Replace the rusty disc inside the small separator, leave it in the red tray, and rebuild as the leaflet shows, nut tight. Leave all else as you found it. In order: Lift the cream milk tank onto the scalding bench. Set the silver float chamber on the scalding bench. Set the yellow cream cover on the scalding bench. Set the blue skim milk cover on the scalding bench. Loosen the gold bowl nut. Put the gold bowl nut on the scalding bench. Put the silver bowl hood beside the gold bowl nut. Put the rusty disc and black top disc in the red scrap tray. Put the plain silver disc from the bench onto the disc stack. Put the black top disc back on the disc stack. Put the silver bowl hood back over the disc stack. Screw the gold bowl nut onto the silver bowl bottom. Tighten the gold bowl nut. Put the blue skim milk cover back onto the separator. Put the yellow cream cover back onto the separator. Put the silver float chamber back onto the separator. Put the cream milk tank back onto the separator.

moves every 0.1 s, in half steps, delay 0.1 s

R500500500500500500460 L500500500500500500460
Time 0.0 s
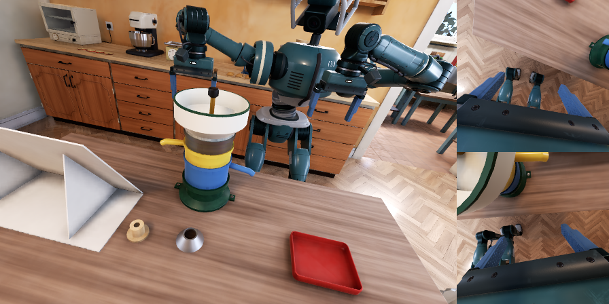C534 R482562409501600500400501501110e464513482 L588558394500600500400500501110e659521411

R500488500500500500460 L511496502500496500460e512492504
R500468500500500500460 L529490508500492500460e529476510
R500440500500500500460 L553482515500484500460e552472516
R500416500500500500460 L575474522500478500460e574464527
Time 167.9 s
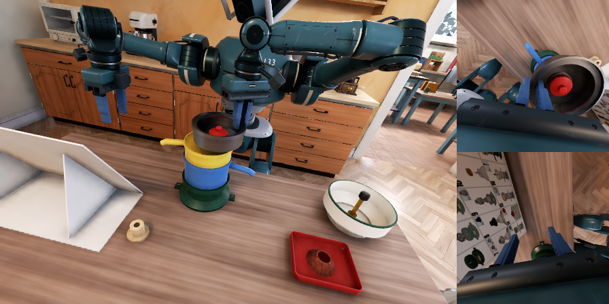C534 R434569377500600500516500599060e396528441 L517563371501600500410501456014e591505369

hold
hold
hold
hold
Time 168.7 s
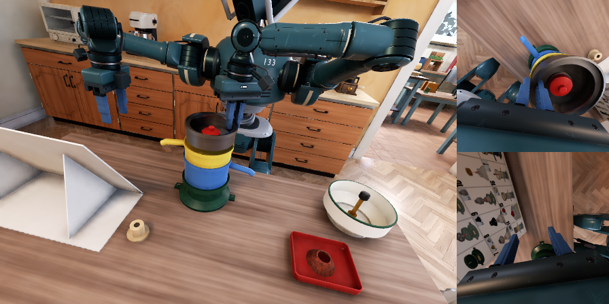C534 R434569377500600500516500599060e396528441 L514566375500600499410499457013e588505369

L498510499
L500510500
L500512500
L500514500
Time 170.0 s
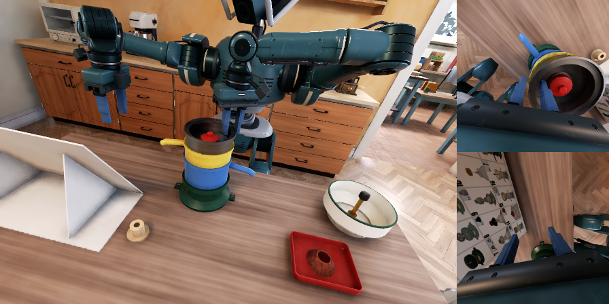C534 R434569377500600500516500599060e396528441 L514570375499600499410499457031e588507368

L500472500
L506448499
L533448501500492500500e538474519
L567462502500480500497e567478522
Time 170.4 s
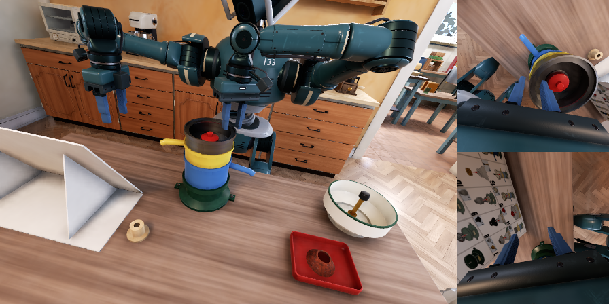C534 R434569377500600500516500599060e396528441 L515563375499600499410499456031e591503370

L591494502500474500500e591496519
L601524501500470500500e600514520
L605540502501470498500e602526524
L605540502501470498500e602530531
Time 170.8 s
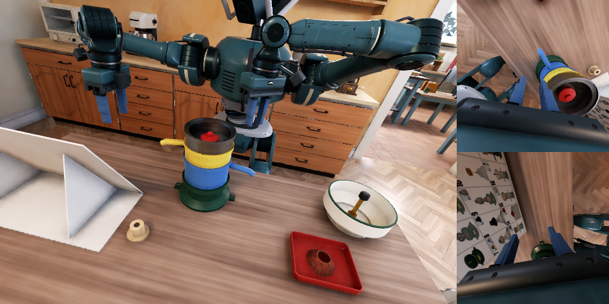C534 R434569377500600500516500599060e396528441 L534564375499600498421498439028e612505375

L604540501503470499500e600536538
L604542501501470498500e602542546
L605544502501470498500e598548555
L604542504501468498500e596554566
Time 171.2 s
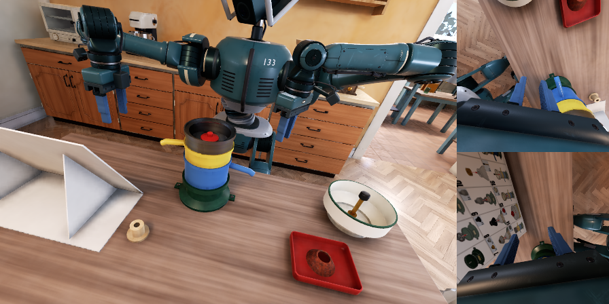C534 R434569377500600500516500599060e396528441 L557573376499600499436499423028e634514385

L603542503500470500500e590560577
L604542501500470500500e581562587
L604542501501470498500e572566593
L605542502501470498500
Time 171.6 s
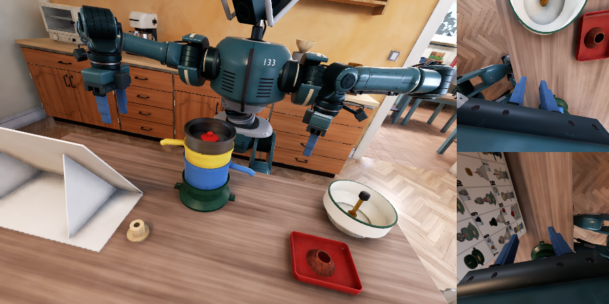C534 R434569377500600500516500599060e396528441 L579582376499600499455499411028e652528403

L605542502499470497500
L604542501499470497500
L604540501501470498500
L601540501501472498500
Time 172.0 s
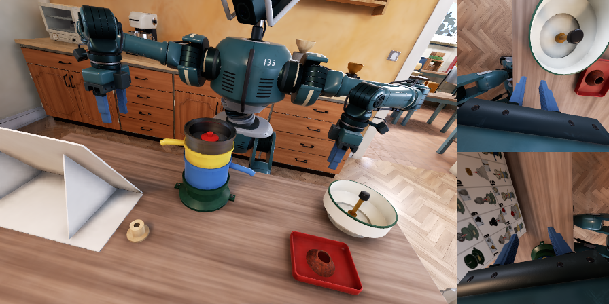C534 R434569377500600500516500599060e396528441 L601591377499600500477499403028e661543426

L582532501499476497500
L559522499499484497500
L530510499501492498500
L511504498
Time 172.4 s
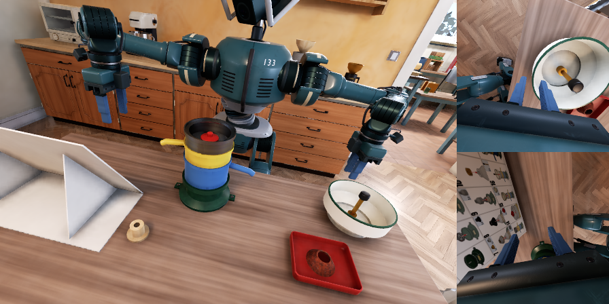C534 R434569377500600500516500599060e396528441 L616597378500600500492500400028e661549437

hold
L500500500498500499500
hold
hold
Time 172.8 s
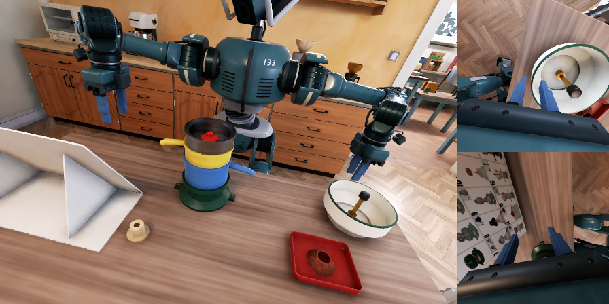C534 R434569377500600500516500599060e396528441 L617597378500600500492500400028e661549437

L498514499
L498532499
L500544500501500498500e500506500
L500546500e502504501
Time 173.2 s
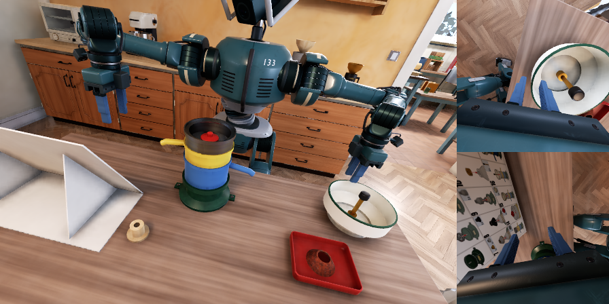C534 R434569377500600500516500599060e396528441 L617602378500600500492500400028e661549437

L500538500
L500528500
hold
L500504500
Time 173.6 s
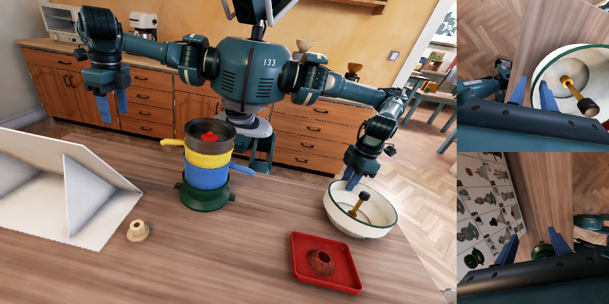C534 R434569377500600500516500599060e396528441 L617609378501600500492500400028e661549437

hold
L499500502500500500473
hold
L500500500
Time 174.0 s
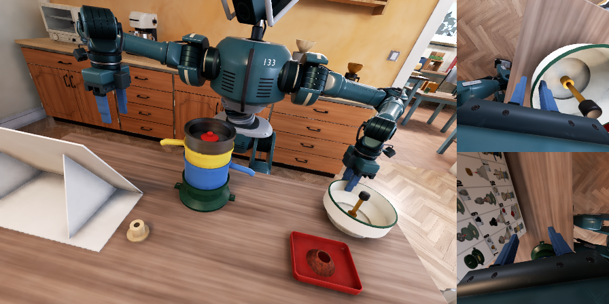C534 R434569377500600500516500599060e396528441 L616609378501600500492500400017e661549437

hold
hold
hold
L500496500
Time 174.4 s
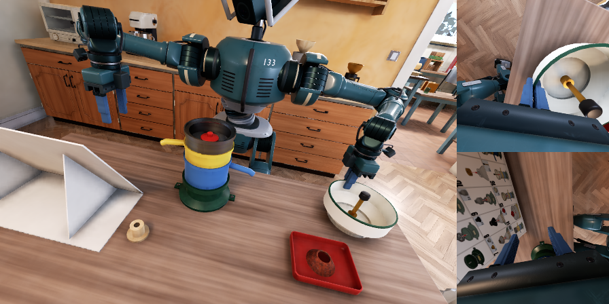C534 R434569377500600500516500599060e396528441 L616609378501600500492500400004e661549437

L500486500
L493466500500502500500
L479438495497508501500
L457424495497514501500
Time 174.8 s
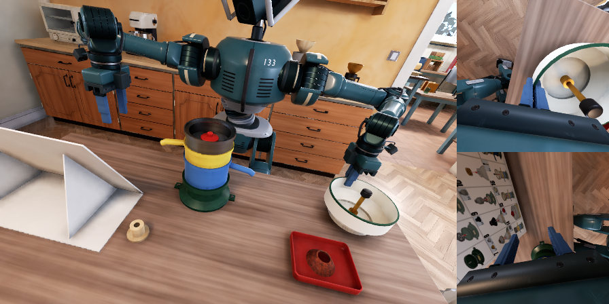C534 R434569377500600500516500599060e396528441 L615602378501600501490502401004e661548435

L439420494497520501500
L427424493497524501500
L421426492497526501500
L420430493497526501500
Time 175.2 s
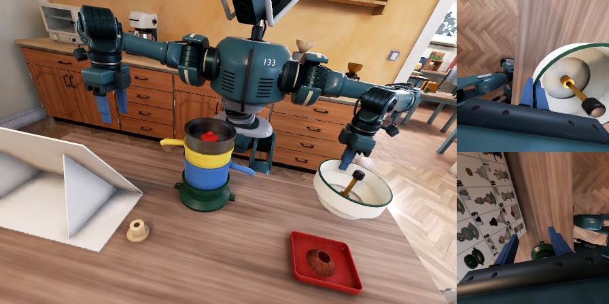C534 R434569377500600500516500599060e396528441 L600586376501600501473501404004e659539419

L420430493497526501500e471436419
L421430492497526501500e465430425
L421430492498526503500e454426432
L420430493498524503500
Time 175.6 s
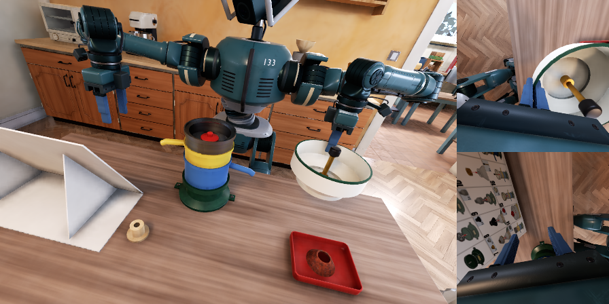C534 R434569377500600500516500599060e396528441 L583572375501600501455501411004e651525403

L420428493496526502500
L420430493497526501500
L420430493499526502500
L420432493499526502500
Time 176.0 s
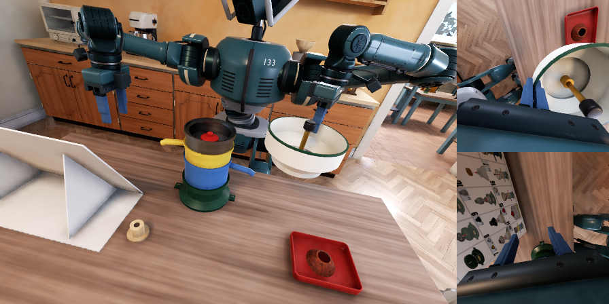C534 R434569377500600500516500599060e396528441 L566557373501600501438501421004e637510390

L418434492498526503500e429444466
L411448492498528503500e422450468
L404468492498532503500e416462464
L399484491499534502500e408474461
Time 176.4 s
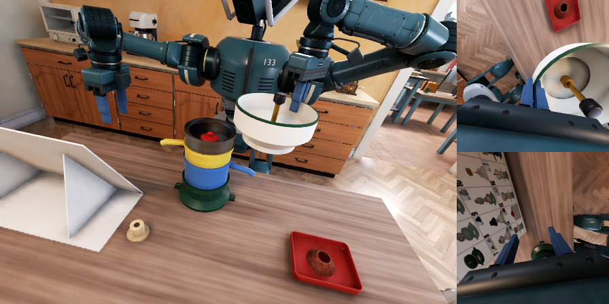C534 R434569377500600500516500599060e396528441 L547546372501600500423501437004e620500382

L398492490498534503500e407482463
L411498492498528503500e420490472
L431500494498522503500e438494481
L459500496498514503500
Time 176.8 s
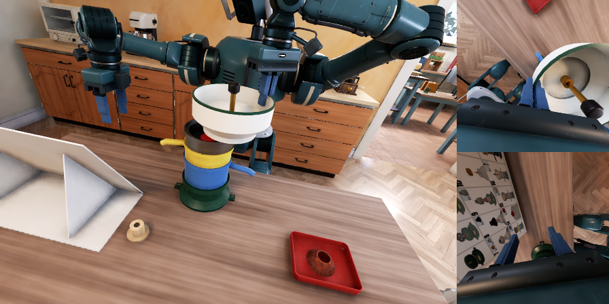C534 R434569377500600500516500599060e396527441 L528546370501600500411501455004e602497376

L482498498
hold
hold
hold
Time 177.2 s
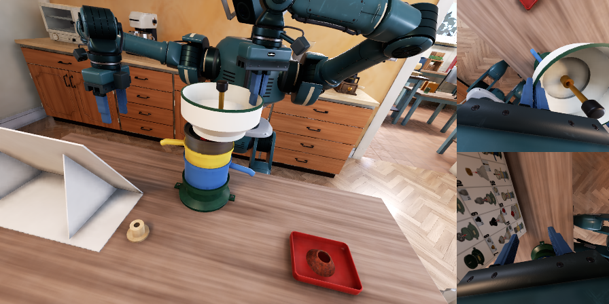C534 R434569377500600500516500599060e396527441 L526546370501600500410500457004e600497375

L487500523
L472502541498500503500
L471508543
L480512530
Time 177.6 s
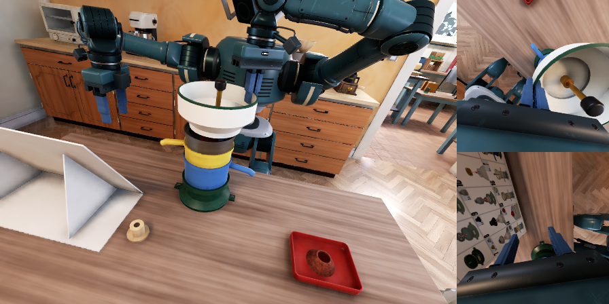C534 R434569377500600500516500599060e396527441 L522547376500600499410500457004e596496375

L490512515
L495508504
L500508500
L500508500
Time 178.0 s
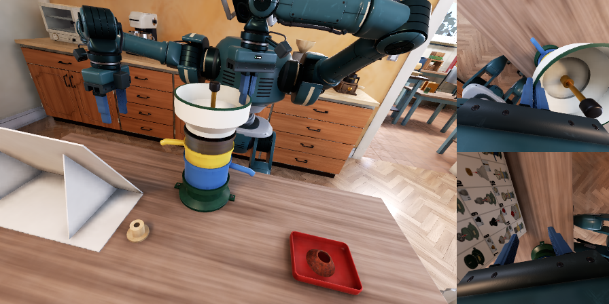C534 R434569377500600500516500599060e396527441 L520549378500600499410500457004e595496375

L500512500
L498512499
L500508500
hold
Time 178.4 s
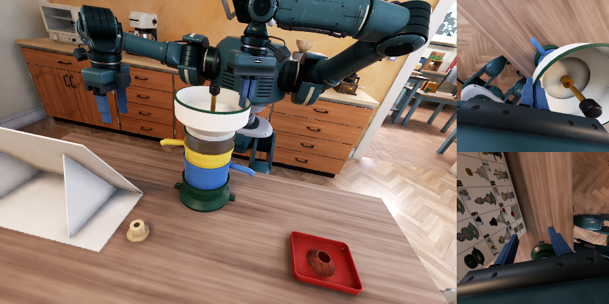C534 R434569378500600500516500599060e396527441 L521551378499600499410499457004e595497374

L498508499
hold
L498506499
L498494499
L501482496
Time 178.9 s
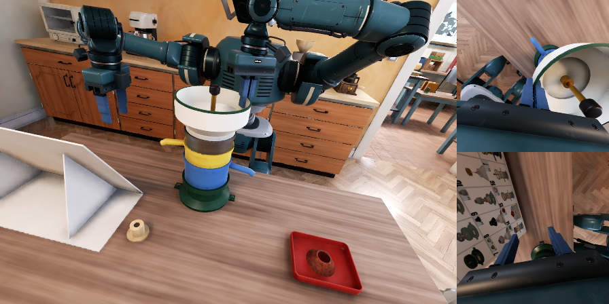C534 R434569377500600500516500599060e396528441 L520551378500600499410500457004e595497374

L512474482
L524474468e523496509
L526480462
L523484467
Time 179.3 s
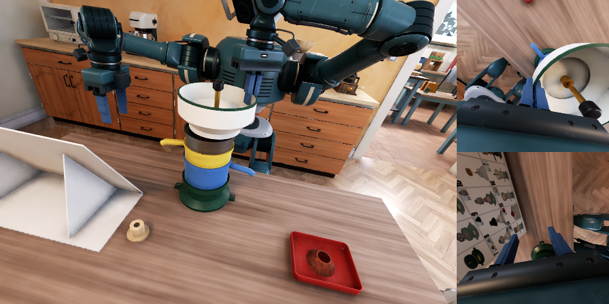C534 R434569377500600500516500599060e396528441 L524546373500600500410500457004e599497375

L512490482
L505496493
hold
hold
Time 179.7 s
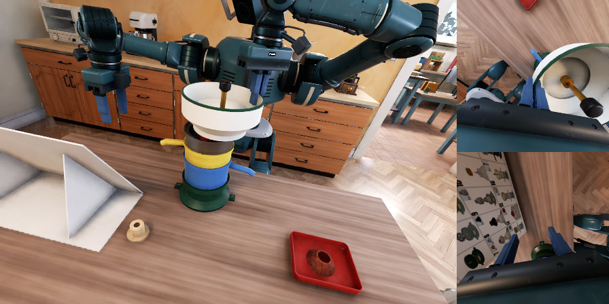C534 R434569377500600500516500599060e396528441 L526546370500600499410500457004e600497375

L484500520
L470502540
L469508542
L480512530
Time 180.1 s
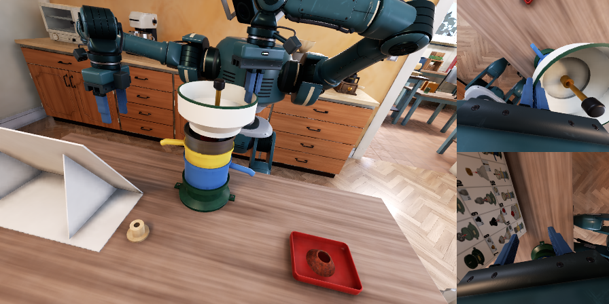C534 R434569377500600500516500599060e396528441 L522547377500600499410500457004e596496375

L490512515
L497510505
L500508500
L498508499
